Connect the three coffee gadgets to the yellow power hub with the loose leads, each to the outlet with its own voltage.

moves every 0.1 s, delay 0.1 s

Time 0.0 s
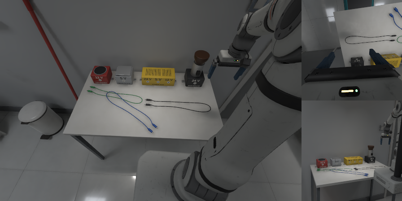C555 R581611358500600500400500508110e548514280

hold
B500500504
B501500515
B502500532
R499500501 B503500551
B504501568
R499500500 B505501585
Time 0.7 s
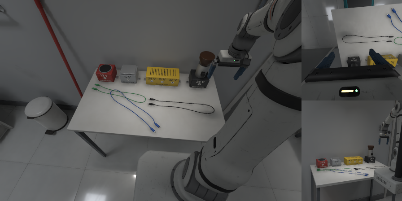C555 R581611359500600500400500508110e548514280

B506502595
R499500500 B506502602
B506504604
R499500500 B506505601
B505506595
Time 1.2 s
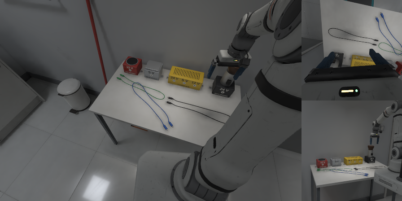C555 R581611358500600500400500508110e548514280

B504507584
B504509568
B502509549
R502500499 B500509532
hold
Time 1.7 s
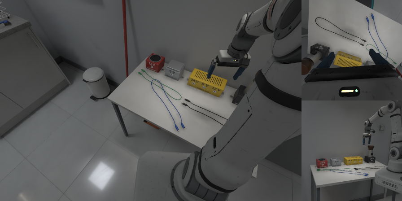C555 R581611359500600500400500508110e548514280

hold
R501500501
hold
hold
hold
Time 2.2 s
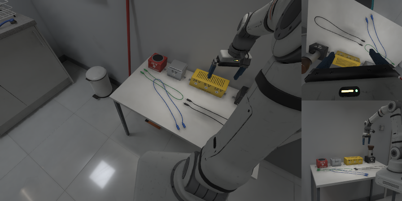C555 R581611358500600500400500508110e548514280

hold
B500500500
R500503500
R500508499e500508500
R500515500e500516499
R500522501e500522500
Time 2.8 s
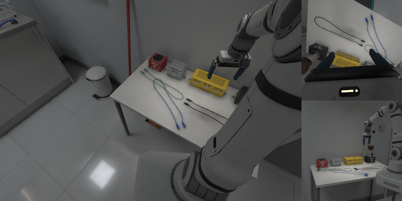C555 R581612358500600500400500508110e548515280

R500525499e501522501
R500526500e501522502
R500524500e500522501
R500521500e500522500
R500521499e500522500
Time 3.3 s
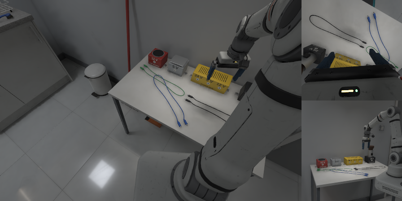C555 R581613358500600500400500508110e549516281

R500522500e500522500
R500522500e500522500
R500522500e500522500
R500521500e500522500
R500520500e500522499
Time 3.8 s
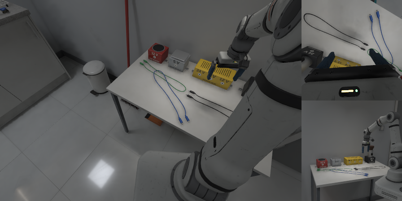C555 R581613358500600500400500508110e549516281

R500522500e500522500
R500521500e500522500
R500522500e500522500
R500519500e499522499
R500515499e499521497
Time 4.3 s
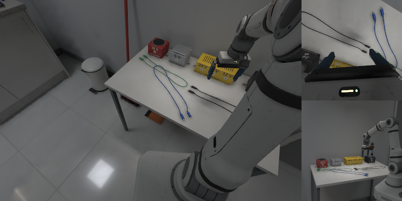C555 R581613358500600500400500508110e549516281

R500507500e499513498
R500502500
hold
hold
hold
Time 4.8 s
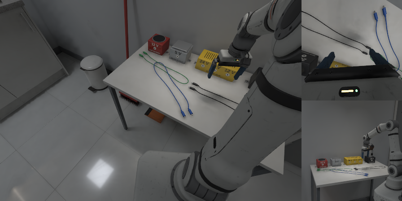C555 R581611358500600500400500508110e548514280

R499501500500499500460
R498503503502496501460
R495507507504492502460
R491514513506483503500
R486520519509475504460
R482525523512470506460
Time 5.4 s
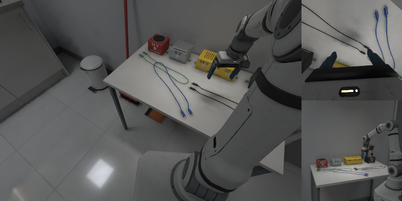C555 R579615362496600506401497490088e549515283

R481526525514467507460
R480526524514466507460
R481526524514466506463
R480526523513468506500
R481527523512471506500
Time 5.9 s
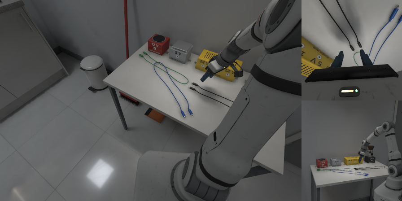C555 R569628374477595521423495437043e554519294

R485522518509478505500
R490515511506486503500
R495506505504493501500
hold
hold
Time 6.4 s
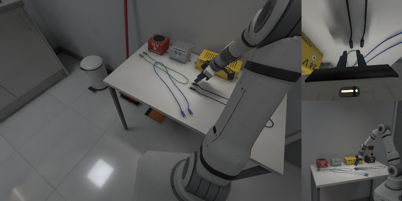C555 R563636381465591524444500417028e557523301

hold
R500505499
R500511499
R500517499
R500520499500501500493
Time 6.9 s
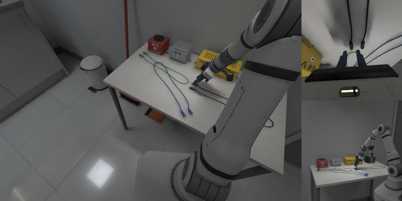C555 R563640381465591524444501417028e558524303

R500519499
R500514500
R500507500
hold
hold
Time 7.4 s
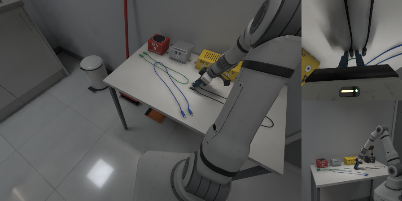C555 R563646381466591524443501418021e559526306

R500499500500500500479
hold
hold
hold
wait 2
R502493499500501500500
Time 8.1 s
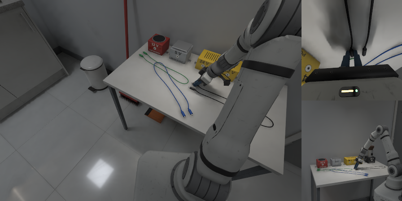C555 R563646381466591524443500418011e559526306

R506484497500503500500
R516472493500507500500
R527465489500512500500
R542471484500521500500
R553483479499530500500
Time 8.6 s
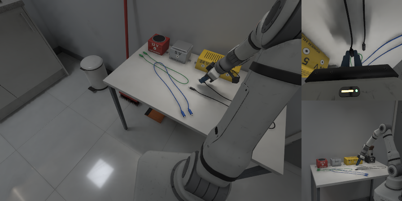C555 R574633377470591530430501429011e559521295

R562494476499536500500
R565498475500537500500
R566500474500537500500
R567499473499537499500
R567499472499538499500
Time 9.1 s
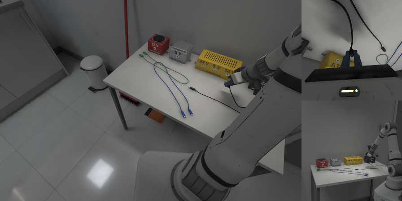C555 R606631364493591542401499485011e564518286

R567500472500538499500
R566501473500537499500
R562502477499535499500
R551508490499528499500
R539514503500520499500
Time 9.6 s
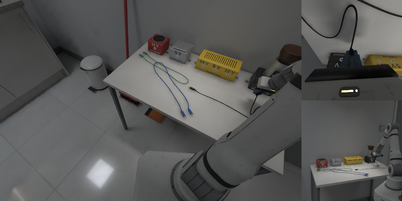C555 R638632352518591538410500544011e571520284

R525516511500512500500
R514513512500507500500
R505507508
hold
hold
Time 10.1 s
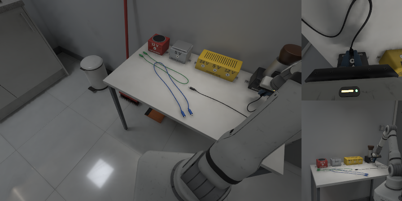C555 R645638356523591535416500555011e577525289

R500500500
R501500501
R503499504
R506498507500501500500
R508499510
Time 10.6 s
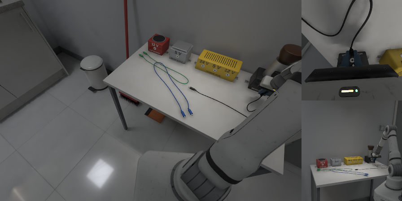C555 R646637358523591535416500555011e578525290

R509499512
R507500511
R505500509
R504500507
R505499507
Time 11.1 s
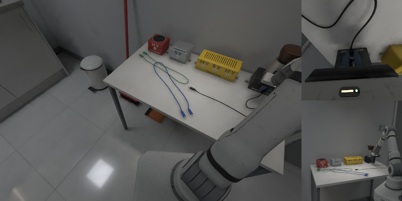C555 R649637362522591534417500555011e580528293

R506499509
R507499509
R506500509
hold
hold
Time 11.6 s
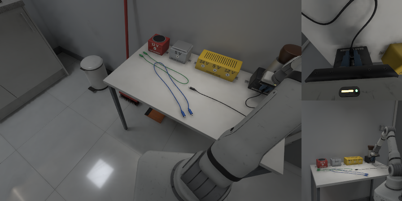C555 R650637364522592533416500555011e581529295

R502499503
R501499500
R500499499
hold
hold
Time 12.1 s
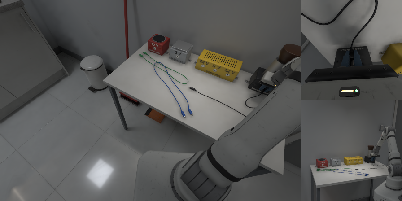C555 R650637363523591535417500555011e581528294

R500499499500500499516
hold
hold
R500500500
hold
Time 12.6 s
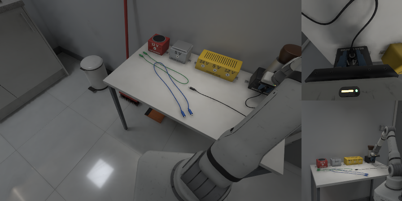C555 R650637363523591535417500555027e580528293

hold
R498494498500499501500
R495486495500497501500
R485477493500492500500
R471474494500485500500
R453482500500476500500
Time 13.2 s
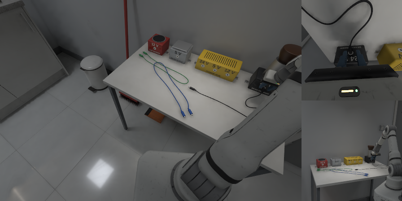C555 R644629361519591537411500545027e575523289

R439494507500470500500
R432502511500467500500
R430503512500466500500
R430503511500466501500
R430503511500466501500
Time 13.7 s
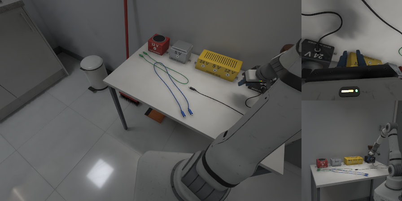C555 R611629366497591542400501491027e564519286

R431503510500465501500
R431503510500465501500
R431505510500466501500
R432509509500467501500
R437512507500470501500
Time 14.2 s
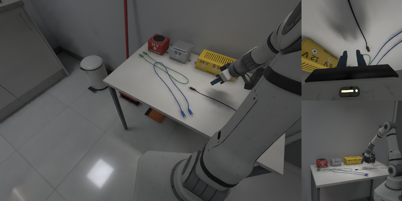C555 R576631370474591532423500437027e557518289

R446514507500475501500
R461511505500482501500
R476508503500489500500
R489504501500495500500
hold
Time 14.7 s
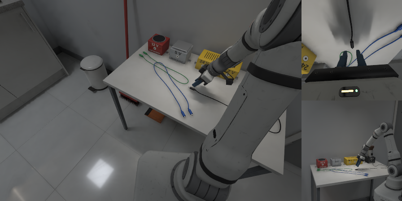C555 R558636372466591524444500417027e553519295

hold
hold
R500505500
R500511500
R500518500
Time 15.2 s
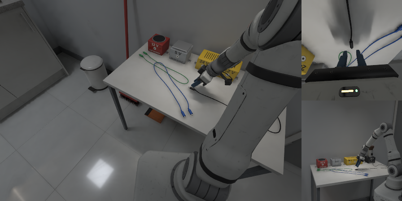C555 R558638373465591524444500417027e554520296

R500521499500500500493
R500519499
R500514500
hold
R500502500
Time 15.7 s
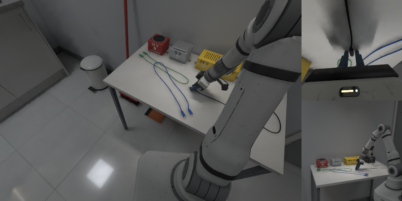C555 R558646372465591524444500417020e556523301

hold
R500500500500500500479
hold
hold
hold
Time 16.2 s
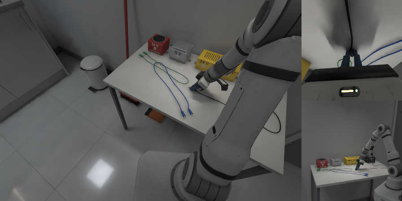C555 R558646373465591524444500417011e556523301

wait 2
R500492500500501500500
R501484502500503500500
R503472509500508500500
R506467516500514500500
R507473518500523500500
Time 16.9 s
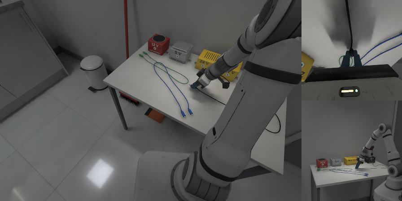C555 R559638375467591526437500422011e553520296

R507484517501531500500
R507493517501536500500
R508495517500537500500
R509497518500536500500
R510498519501536500500
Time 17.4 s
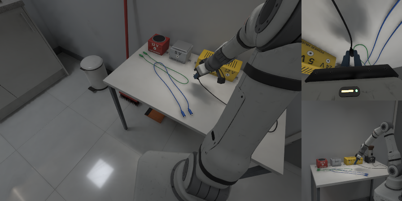C555 R563632384486591539405500468011e549518293

R509499518501534500500
R509499516500531500500
R508500514500530500500
R509501514500530500500
R509504514500529500500
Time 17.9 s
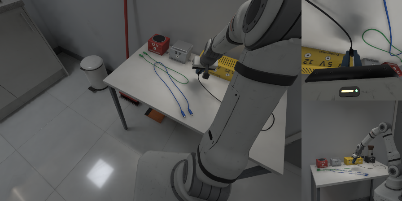C555 R567632392510591541403500523011e547520298

R512508519500523500500
R514512523501516500500
R513513520500510500500
R509511514500506500500
R505505507
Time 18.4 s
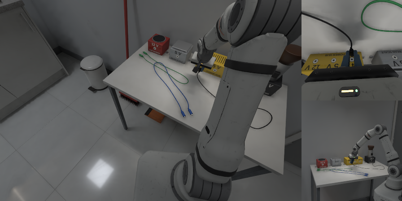C555 R573637401522591535415500552011e548526309

hold
hold
hold
R502499502
R504498505
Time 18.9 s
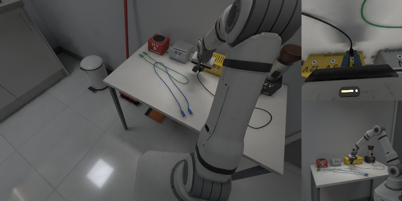C555 R574638403522591535415500553011e548527310

R505499508500501500500
R506499508
R506500508
R505500507
R504500507
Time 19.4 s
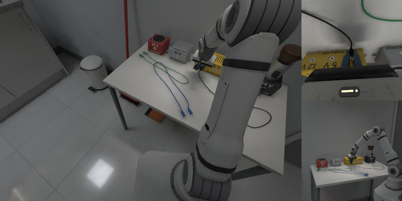C555 R576637406522591535416500554011e549528313

R505499507
R506499508
R506499509
hold
hold
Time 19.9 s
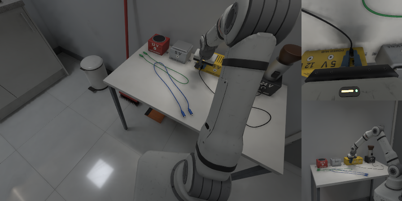C555 R578637409522592534416500554011e551530315

R504499505
hold
R503499505
R502499502
R500499499
hold
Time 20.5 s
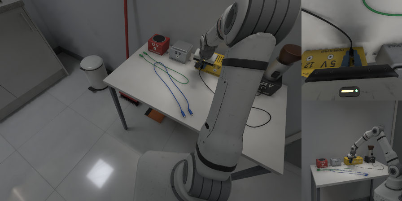C555 R578637408522591535416500554011e550529314

hold
hold
R500499499500500500517
hold
hold
hold
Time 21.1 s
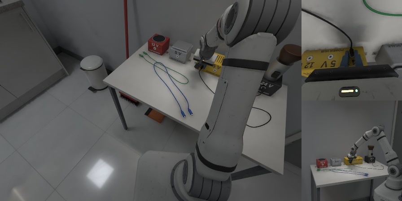C555 R578637408522591535416500554024e550529314

hold
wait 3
R497494496500499500500
R494486493500498500500
R485475490500496500500
R474470492500493500508
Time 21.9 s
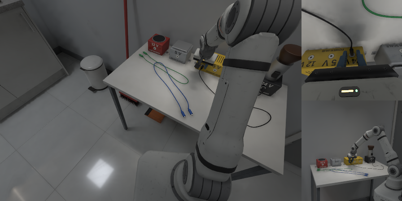C555 R576633406522591536415500552028e548526309

R459478507500488500500
R447493523500484500500
R441504534499482500500
R440504535500482500500
R440502534500482500500
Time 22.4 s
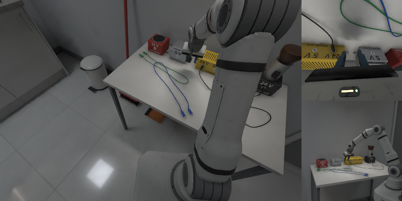C555 R552627414513591539405501530036e540527312

R440503535501482500500
R440504535501481501500
R441504534500481501500
R441503535500482500500
R441504535501482500500
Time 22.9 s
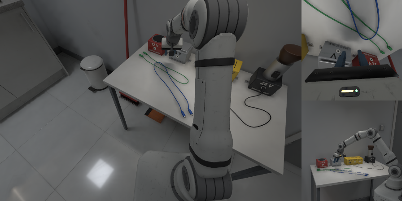C555 R522629432500591541400500498036e530538325

R442507536501482501500
R446510538501483501500
R452513538500485500500
R459513535500487500500
R471510526501490501500
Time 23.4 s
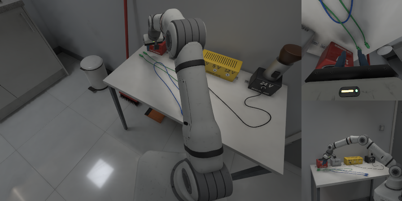C555 R494633450488591539405501470036e520559341

R482507517501494501500
R493502508
R498501503
hold
hold
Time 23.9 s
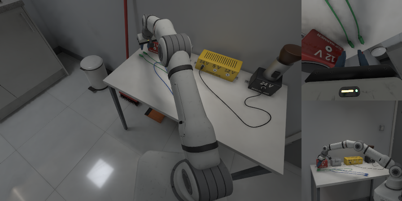C555 R488636456484591539407500463036e518566344

hold
R500505500500498500497
R500511500
R500518500500497500500
R500521500500497500494
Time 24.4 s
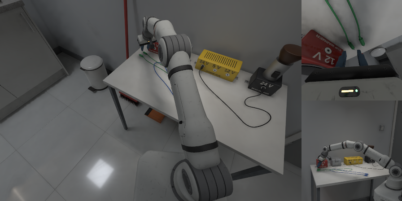C555 R488640456483591539408500460033e519567345

R500519500
R500514500500499500500
R500506500
hold
R500500500
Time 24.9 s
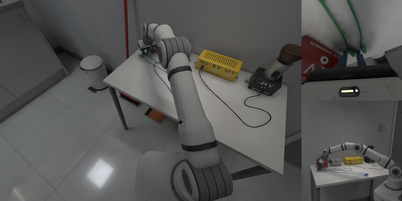C555 R488646457482591538409500458027e519570346

R500500500500500500473
hold
hold
hold
hold
hold
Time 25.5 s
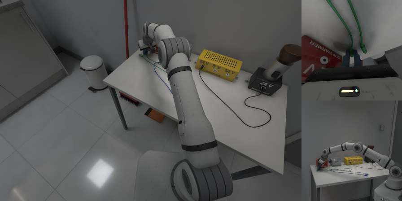C555 R488646457482591538409500458011e519570346

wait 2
R503494497
R507486493500501500500
R515473486500503500500
R523465479500505500500
R536469471500509500500
R547480465500512500500
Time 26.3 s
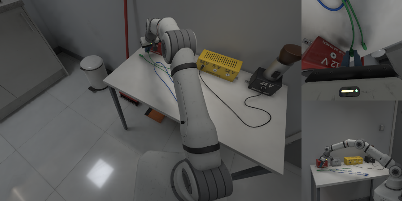C555 R495635450484590540407500463011e523554338

R554491461499513500500
R556496460499513500500
R556499460499513499500
R557499460499514499500
R556499460500514500500
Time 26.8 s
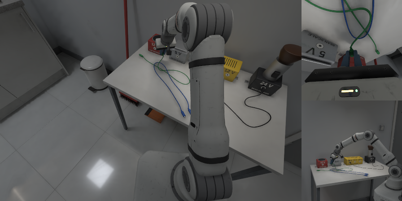C555 R522632431494591542401500485011e534535322

R556499460500513500500
R556500461499513500500
R556499461499513499500
R556499460499514499500
R556499460500514500500
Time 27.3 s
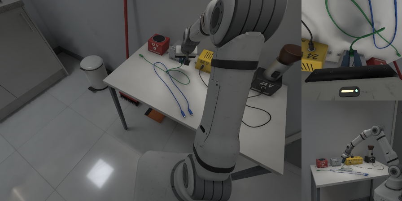C555 R551631411504591542400500508011e544525308

R556500461500514500500
R557500461499513500500
R556499460499513499500
R556499460499513499500
R555500461500514499500
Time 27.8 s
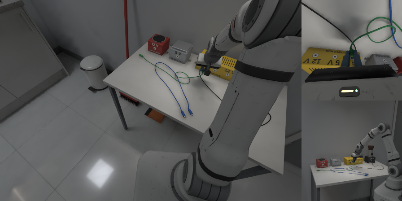C555 R579631390513591540405500532011e551520296

R554501466500513500500
R547507480499512500500
R539514497499510500500
R526517509499507499500
R515513511500504499500
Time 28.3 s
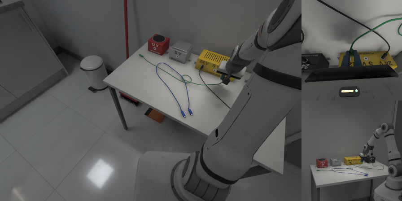C555 R603635380520591536414500550011e559522297

R505506507
hold
hold
hold
R502499503
